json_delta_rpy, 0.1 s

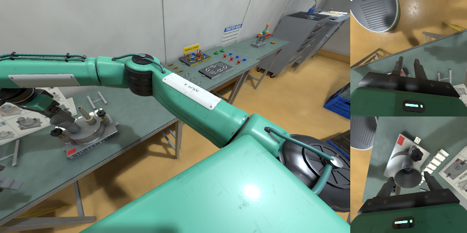R 591 222 171, 12 -10 -99, 67 75 0, 84. L 389 340 161, 0 0 -100, 36 93 0, 32. Base. Camera 123 -33 526, 56 -31 -77, -48 -88 0

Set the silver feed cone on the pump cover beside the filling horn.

{"right": {"position": {"x": -2.4, "y": -4.1, "z": 17.9}}}
